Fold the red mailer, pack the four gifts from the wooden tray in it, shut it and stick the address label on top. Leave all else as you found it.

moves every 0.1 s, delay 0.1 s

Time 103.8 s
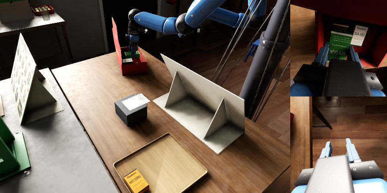C539 R560636588463585538572500569040e658596546 L474646535488599497476500597051e544582488

L493529497
L496525498
L499518499
L500512500
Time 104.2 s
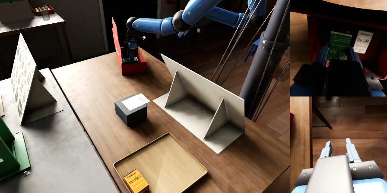C539 R560636588463585538572500569040e658596546 L472659534489599497476500597051e540579490

L500507500
L500504500500500500514
L500502500
hold
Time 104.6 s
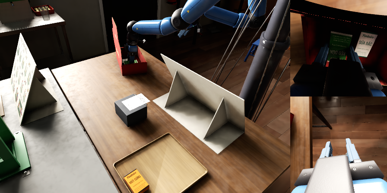C539 R560636588463585538572500569040e658596546 L471662534488599497476500597051e539577491

hold
hold
hold
hold
